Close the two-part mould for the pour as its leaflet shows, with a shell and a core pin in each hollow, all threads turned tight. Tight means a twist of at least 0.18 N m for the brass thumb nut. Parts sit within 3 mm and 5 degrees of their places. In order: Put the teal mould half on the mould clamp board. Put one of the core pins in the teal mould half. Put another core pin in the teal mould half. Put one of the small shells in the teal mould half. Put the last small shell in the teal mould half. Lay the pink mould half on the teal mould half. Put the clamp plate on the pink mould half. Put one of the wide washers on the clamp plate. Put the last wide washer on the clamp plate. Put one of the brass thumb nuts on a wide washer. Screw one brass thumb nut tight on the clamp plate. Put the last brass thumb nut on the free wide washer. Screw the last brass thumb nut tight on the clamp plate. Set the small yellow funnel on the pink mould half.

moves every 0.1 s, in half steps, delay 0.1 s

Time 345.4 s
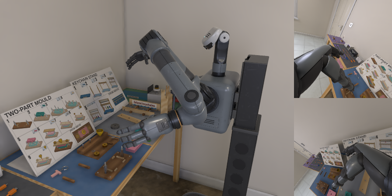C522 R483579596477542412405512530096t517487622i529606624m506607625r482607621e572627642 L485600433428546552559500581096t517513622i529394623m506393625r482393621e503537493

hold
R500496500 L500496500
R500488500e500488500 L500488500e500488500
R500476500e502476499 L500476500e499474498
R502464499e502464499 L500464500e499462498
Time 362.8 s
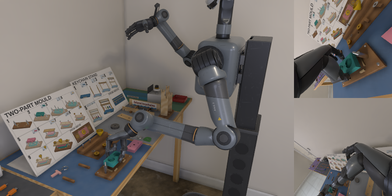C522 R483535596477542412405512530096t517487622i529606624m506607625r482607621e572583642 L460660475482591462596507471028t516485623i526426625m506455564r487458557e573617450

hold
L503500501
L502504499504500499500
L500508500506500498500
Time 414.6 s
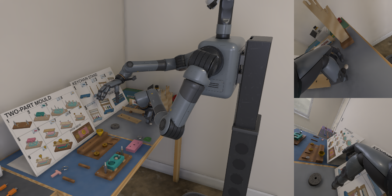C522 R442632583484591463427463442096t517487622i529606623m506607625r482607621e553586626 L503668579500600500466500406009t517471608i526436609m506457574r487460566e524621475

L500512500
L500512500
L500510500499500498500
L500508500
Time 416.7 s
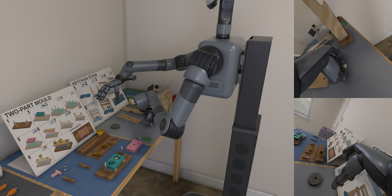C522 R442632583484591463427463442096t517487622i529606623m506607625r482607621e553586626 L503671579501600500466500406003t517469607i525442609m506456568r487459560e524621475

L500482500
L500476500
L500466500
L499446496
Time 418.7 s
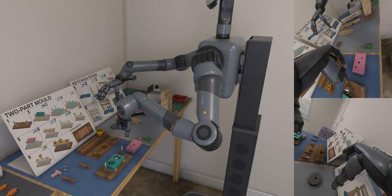C522 R442632583484591463427463442096t517487622i529606623m506607625r482607621e553586626 L470648500500600500533500406003t517469607i525442609m506456566r487459559e551605430

L457500392500474500500
L457504394498472501500
L458510396498472501500
L466522417498476501500
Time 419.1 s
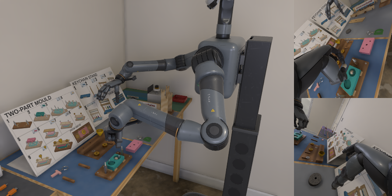C522 R442632583483591463427463442096t517487622i529606623m506607625r482607621e553586626 L460648477500600501552501415003t517469607i525442609m506456566r487459559e555603428

L481542452
L493552481
L499542496
L500528500500500500500
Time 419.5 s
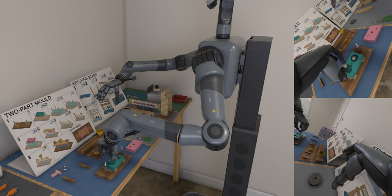C522 R442632583484591463427463442096t517487622i529606623m506607625r482607621e553586626 L457658470500600500557500418003t517469607i525442609m506456566r487459559e555604429

L501518502
L500510500
L500504500
hold
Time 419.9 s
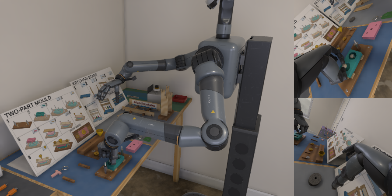C522 R442632583484591463427463442096t517487622i529606623m506607625r482607621e553586626 L457661470500600500557500418003t517469607i525442609m506456566r487459559e555605429

hold
hold
L503504501
L503508501
L503510501
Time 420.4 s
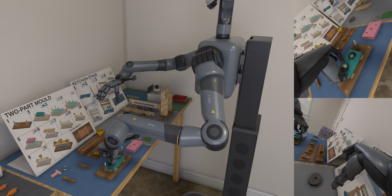C522 R442632583484591463427463442096t517487622i529606623m506607625r482607621e553586626 L458661470500600500557500418003t517469607i525442609m506456566r487459559e555605430

L501510502499500498500
L500506500
hold
hold
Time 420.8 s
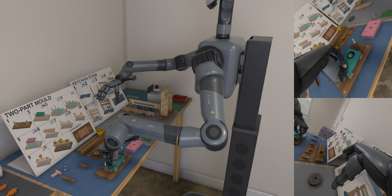C522 R442632583484591463427463442096t517487622i529606623m506607625r482607621e553586626 L458663470501600500557500418003t517469607i525442609m506456566r487459559e555605430

L502500499
Lt501497499i500503498m500499500r500499499
L500498500t500499500i500501500m500499500r500500499
Lt500501500i500499500m500501500r500501500
Lt500502500i500498500m500501500r500501501
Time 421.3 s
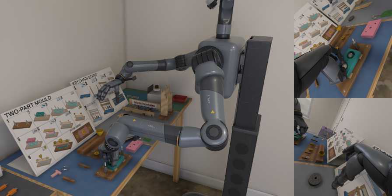C522 R442632583484591463427463442096t517487622i529606623m506607625r482607621e553586626 L458663470501600500557500418004t517469608i525442609m506456566r487458558e555605430

Lt500503500i500497500
Li500495500m500500504r500500504
Lt500501500m500500506r500501505
Lt500499500m500500506r500501506
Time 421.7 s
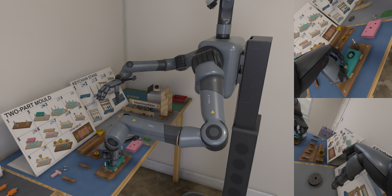C522 R442632583484591463427463442096t517487622i529606623m506607625r482607621e553586626 L458663470501600500557500418008t517471608i525438609m506457568r487459561e555605430

Lm500499505
L500496500r500500503
L502478499m500500502
L502458499e505496496
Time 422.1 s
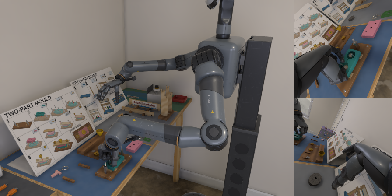C522 R442632583484591463427463442096t517487622i529606623m506607625r482607621e553586626 L458662470501600500557500418008t517470608i525437609m506456574r487460566e555605429

L502450499m500500501
L502454499
L500472500
hold
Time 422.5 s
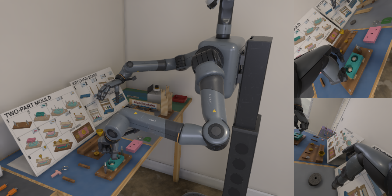C522 R442632583484591463427463442096t517487622i529606623m506607625r482607621e553586626 L458653470501600500557500418008t517470608i525436609m506456575r487460566e556604428

hold
L500500500
hold
Lt500503504i500496505
Lt499514512i501483514
Lt500526516i503468515
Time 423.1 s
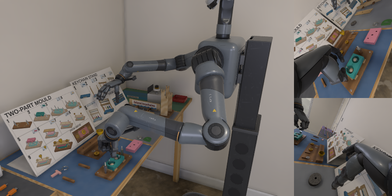C522 R442632583483591463427463442096t517487622i529606623m506607625r482607621e553586626 L458652470501600500557500418011t517472610i526434613m506456575r487460567e555603428

Lt501535511i503468509
Lt501528503i502476500
hold
Lt500507498
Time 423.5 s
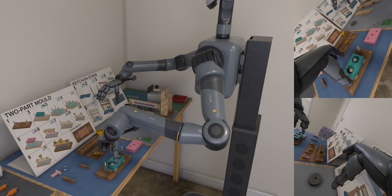C522 R442632583484591463427463442096t517487622i529606623m506607625r482607621e553586626 L458652470501600500557500418062t517506624i529398625m506456575r487460567e555603428

hold
hold
L524508542490482508500t500491501i500502500
L547516585481464518500t500485501i499507500
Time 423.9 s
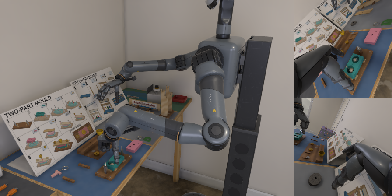C522 R442632582484591463427464442096t517487622i529606623m506607625r482607621e553586626 L460653473499600497561498421066t517510623i529399625m506456575r487460567e558604429

L555510599480460521500t500484501i499510500
L552506596482460520500t500488500i499508499
L548512593482462520500t500494500i499508499
L546514592480462521500t500491500i500504500e552540596
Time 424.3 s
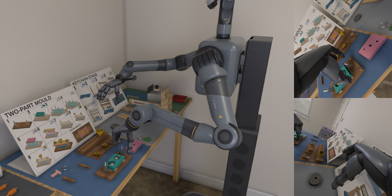C522 R442632583483591463427463442096t517487622i529606623m506607625r482607621e553586626 L471656493488597481582499443044t517493623i527411625m506456575r487460567e574615446

L545512590480462519500t500499500i500501500e529528577
L545510590481464518500t500498500i500502500e499522550
L536516572485472517500t500488499i499514499m500500498r500500498e482518531
L519524542491482510500t500501500i500501500m500500501r500500501e487510520
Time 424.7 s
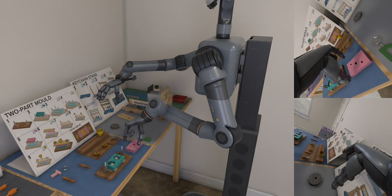C522 R442632583483591463427463442096t517487622i529606623m506607625r482607621e553586626 L480658510483592466593504464039t517490623i527414625m506456575r487460566e577619457

L507524519497492503500t500504500i500499500m500500501r500500501e496504512
Lm500500501r500500501e501502504
hold
hold
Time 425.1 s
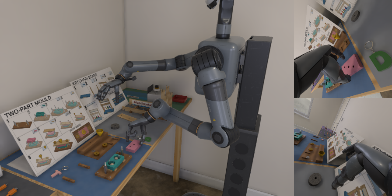C522 R442632583484591463427463442096t517487622i529606623m506607625r482607621e553586626 L482662514482591462595506470039t517491623i527416625m506456575r487460567e575621460

hold
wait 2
L499502498
hold
hold
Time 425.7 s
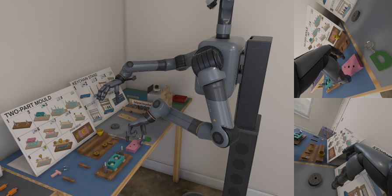C522 R442632583484591463427463442096t517487622i529606623m506607625r482607621e553586626 L482662514482591462595506470040t517492623i527416625m506456575r487460567e575621460

hold
L500502500
L500506500
L499510498
L499510498498500501500
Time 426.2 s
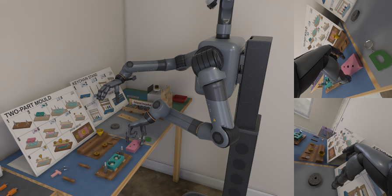C522 R442632583484591463427463442096t517487622i529606623m506607625r482607621e553586626 L481663514482591462595506470040t517492623i527416625m506456575r487460567e575621460

L500510500
L501512502
L500512500
L500508500
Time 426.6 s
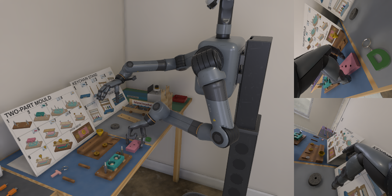C522 R442632583484591463427463442096t517487622i529606623m506607625r482607621e553586626 L481666513482591462595506470040t517492623i527416625m506456575r487460567e575621460

hold
hold
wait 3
L503500501500498500500
hold
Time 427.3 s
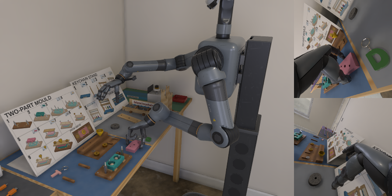C522 R442632583484591463427463442096t517487622i529606623m506607625r482607621e553586626 L482666513482591462595506470040t517492623i527416625m506456575r487460567e575621461

L500500500
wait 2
Lt500495500i500504500
Li500505500
Lt500495500
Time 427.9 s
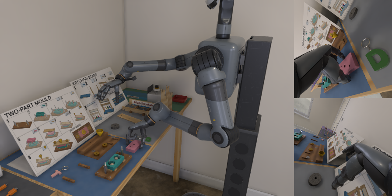C522 R442632583484591463427463442096t517487622i529606623m506607625r482607621e553586626 L482666513482591461595506471035t517489623i527419625m506456575r487460567e575621461

Lt500497500i500505500
Lt500497500i500505500
Li500505500
Lt500501500i500501500
Lt500497500i500504499m500500499r500500499
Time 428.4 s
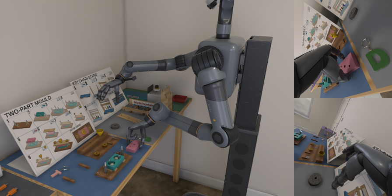C522 R442632583484591463427463442096t517487622i529606623m506607625r482607621e553586626 L481666514482591461595506471031t517486624i526423625m506456575r487460567e575621461

Lt500492499i499509498m500500497r500500497
Lt501488499i499511498
Lt501488499m500500497r500500497
Lt501487499i499511499m500500497r500500497
Li499512498m500500497r500500497
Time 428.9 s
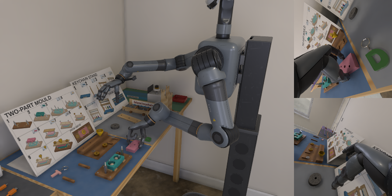C522 R442632583484591463427463442096t517487622i529606623m506607625r482607621e553586626 L482666513482591461595506471028t516485623i526425625m506456571r487460563e575621461

Lm500500497r500500497
Lm500500497r500500497
L500496500
L500484500t503488498m500500497r500499498
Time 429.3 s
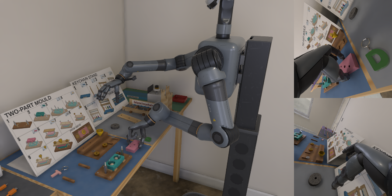C522 R442632583484591463427463442096t517487622i529606623m506607625r482607621e553586626 L482666513482591461595506471028t516484624i526425625m506456568r487460559e575621461

L500468500
L500446500m500500497r500499498e490500491
L498426494e484500487
L491408482e486502493
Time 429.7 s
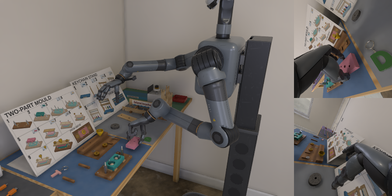C522 R442632583484591463427463442096t517487622i529606623m506607625r482607621e553586626 L481659513482591462595506470028t517484623i526425625m506456565r487459558e575621460

L480412461m500499499r500498499
L463444431500498500500
L452474409
L447490401
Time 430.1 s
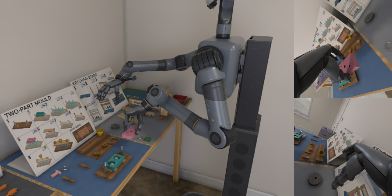C522 R442632583483591463427463442096t517487622i529606623m506607625r482607621e553586626 L475642502482591462595506471028t517484623i526425625m506455563r486457556e572620455

L446498399499498503500
L447504401
L455514417501498502500
L473532448
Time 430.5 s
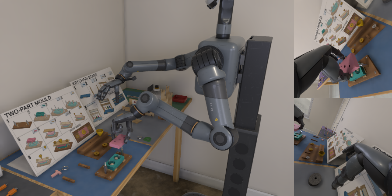C522 R442632583483591463427463442096t517487622i529606623m506607625r482607621e553586626 L463642480482591462596507472028t517484623i526425625m506455563r486457556e571617448

L488546475
L497540493e505498496
L500528500
L501518502
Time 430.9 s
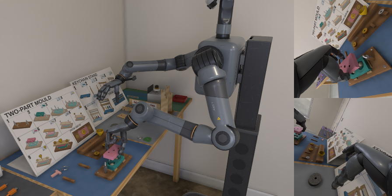C522 R442632583484591463427463442096t517487622i529606623m506607625r482607621e553586626 L461651475482591462596507472028t517484623i526425625m506455563r486457556e572616447

L501512502
hold
hold
hold
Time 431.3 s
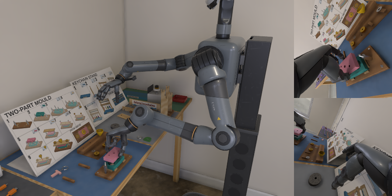C522 R442632583484591463427463442096t517487622i529606623m506607625r482607621e553586626 L460653475482591462596507472028t517484623i526425625m506455563r486457556e572616447

L500502500
L502506499
L502510499499500498500
L502510499
L500510500
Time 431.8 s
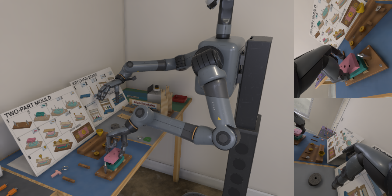C522 R442632583484591463427463442096t517487622i529606623m506607625r482607621e553586626 L461655475483591462596506472028t517484623i526425625m506455563r486457556e572616447

L500510500
L500510500
L500510500
L500512500
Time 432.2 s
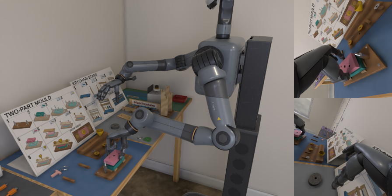C522 R442632583484591463427463442096t517487622i529606623m506607625r482607621e553586626 L461657475483591461596506472028t517484623i526425625m506455563r486457556e572616448

L500510500
hold
hold
Lt501493499i499507499
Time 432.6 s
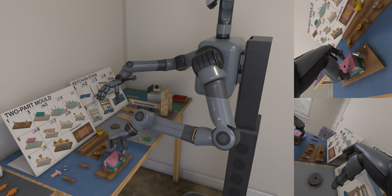C522 R442632583483591463427463442096t517487622i529606623m506607625r482607621e553586626 L461658475483591462596507472030t516486623i526424625m506455563r486457556e572617448

Lt500499500i500501500
Lt500501500i500499500
Lt500501500i500498500
Lt500502500i500498500
Lt500502500i500498500
Lt501506500i501494500m500501503r500501503
Lt501504500m500501507r500501505
Lm500501508r500501505
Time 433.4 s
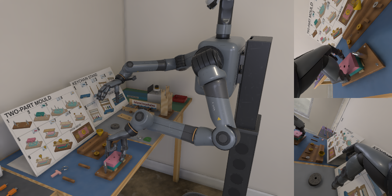C522 R442632583484591463427463442096t517487622i529606623m506607625r482607621e553586626 L461659475483591462596506472038t517491623i527418625m506456566r487458559e572617448

Li500499500m500501507r500501505
Lm500500505r500501505
Lr500501504
Lr500501503
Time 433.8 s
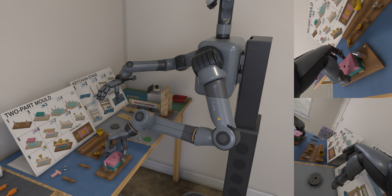C522 R442632583484591463427463442096t517487622i529606623m506607625r482607621e553586626 L461659475483591462596507472039t517491623i527416625m506456574r487459565e572617448

Lm500500501
hold
R503498503501504502500 L500492500
R511490511503510501500 L502472499
R524482523503518503500 L502454499
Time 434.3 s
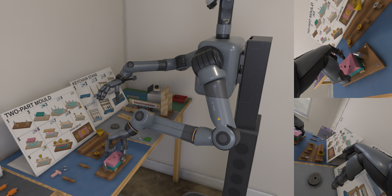C522 R442631583482592464426463444096t517487622i529606623m506607625r482607621e554586627 L461657475483591462596506472039t517491623i527417625m506457575r487460566e572617448

R541470537504530505500 L503450501
R554460543505538507500 L501456502
R558456543504540509500 L500476500
R556456542504540509500
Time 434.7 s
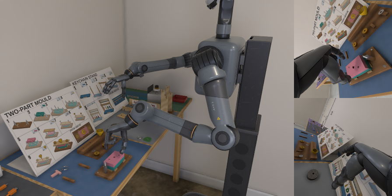C522 R453623594469592475415462465096t517487622i529606623m506607625r482607621e573585641 L461647475483591462596507472039t517491623i527417625m506457575r487460566e571616446

R556452548506544509500
R563446559506552510500
R567444565509558511500
R568446567508558510500
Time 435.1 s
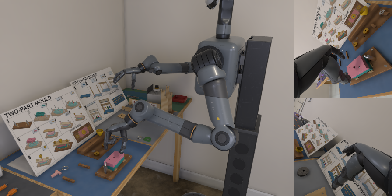C522 R466612606456590495411456496096t517487622i529606623m506607625r482607621e592598640 L461648475483591462596506472039t517491623i527417625m506457575r487460566e571616446

R556454559506548509500
R542466546505538507500 L500500500
R525480529505524502500
hold
